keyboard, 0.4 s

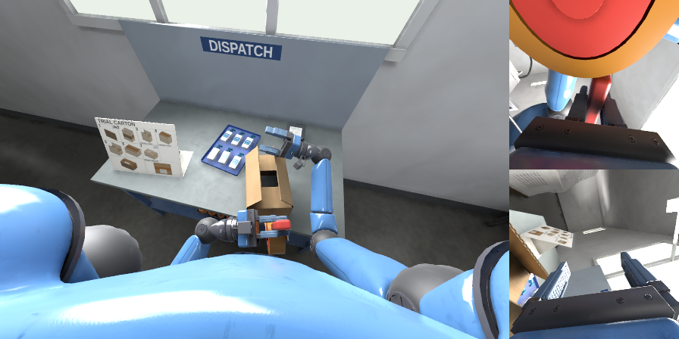R 42 487 442, -96 -18 21, 17 -98 -4, 94. L 78 463 116, 96 -27 0, -6 -21 98, 26. Base. Camera 847, 0 85 53, 100 0 0

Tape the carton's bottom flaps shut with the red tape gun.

R> a6 f46 k1 l4 L> w2 j1 x26
